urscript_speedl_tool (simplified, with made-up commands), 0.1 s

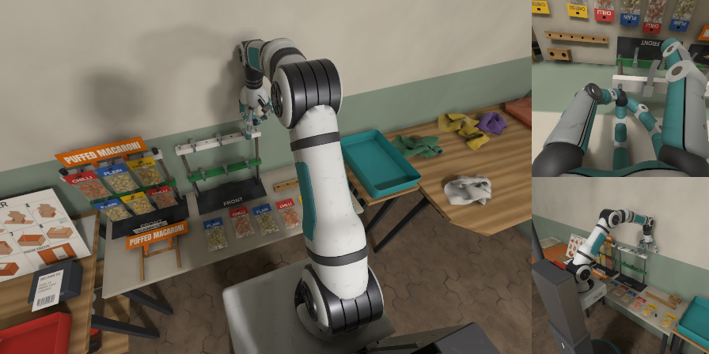R -38 591 728, 0 100 0, -86 0 51, 11, tips 0 -13 145, 89 -29 145, 9 12 145, -7 10 145, -89 -29 145. Base. Camera 1007, 0 79 61, 100 0 0

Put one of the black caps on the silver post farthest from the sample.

speedl(in_tool([0.001, 0.000, 0.025, 0.00, 0.00, 0.00]), a=5)
rq_move(232)
set_thumb([0.000, 0.000, 0.000])
set_index([0.000, 0.000, 0.000])
set_middle([0.000, 0.000, 0.000])
set_ring([0.000, 0.000, 0.000])
set_little([0.000, 0.000, 0.000])
set_base([0.000, 0.000, 0.00])
